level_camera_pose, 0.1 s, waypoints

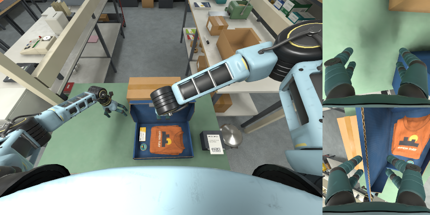R 8 480 276, -1 90 43, 3 43 -90, 52, tips 18 -38 131, 19 30 131, -19 30 131, -19 -40 131. L -291 703 358, 14 99 -1, 99 -14 2, 100, tips 19 58 131, 19 -58 131, -19 -59 131, -19 58 131. Base. Head 0 60. Camera 804, 0 87 50, 100 0 0
R502620319499590543503543410052t500500500i500500500m500500500r500500500 L427676339514599499599486502100t500500500i500500500m500500500r500500500 B500500500 E500500

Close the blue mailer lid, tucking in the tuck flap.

R502614322499596526503526404057t500501500i500507500m500507500r500502500 L427676339514599499599486503100t500499500 E499500
